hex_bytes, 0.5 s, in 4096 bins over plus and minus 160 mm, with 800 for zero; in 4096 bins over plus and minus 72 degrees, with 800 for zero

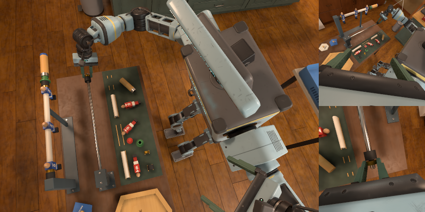R -293 938 530, -9 92 -37, -95 -19 -24, 26. L 200 519 9, -56 66 51, 62 -8 78, 110. Base. Camera 1075, 8 93 37, 100 -9 0

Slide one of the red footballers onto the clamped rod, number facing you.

8707FD8268008008009FD800800800800800800000800800800
